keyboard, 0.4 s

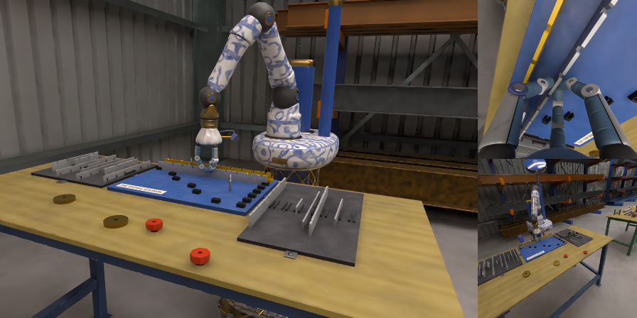R -100 311 1141, -1 100 0, -38 0 -92, 6, tips 0 -15 146, 7 5 146, -7 5 146. Base. Camera 1207, 1 23 97, 100 -3 0

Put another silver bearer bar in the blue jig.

> d1 r16 w1 q1 z8 thumb 0 -1 1 index 5 2 1 middle -6 3 0
